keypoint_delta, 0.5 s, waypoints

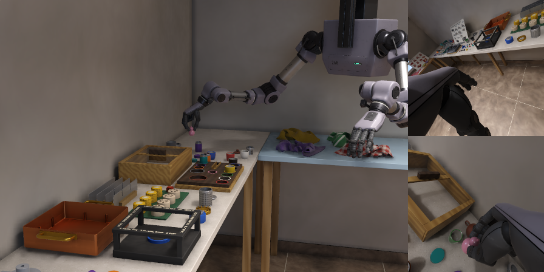R -62 462 2425, 0 100 0, -100 0 -4, 13, tips 15 31 124, 21 59 126, 5 58 125, -12 42 57, -27 39 52. L 537 382 1612, 0 100 0, 77 0 64, 96, tips 15 12 123, 26 -105 124, 5 -106 125, -16 -106 122, -40 -102 103. Base. Camera 628, 0 20 98, 100 0 0

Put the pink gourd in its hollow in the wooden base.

R536515378489500503515500498t501510497i499494498m500497499r500500500l500501499 L500500500 B500500500
